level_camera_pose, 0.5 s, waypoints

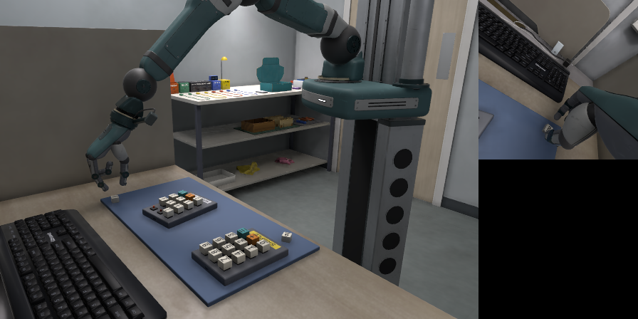R -296 305 784, 12 99 6, -88 14 -45, 14, tips 15 27 124, 15 67 126, 6 44 75. Camera 365, 0 30 95, 100 0 0
R426576446512599506412514455014t500500500i500500500m500500500

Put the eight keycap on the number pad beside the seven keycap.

R424584447513599506411514456013m500499499
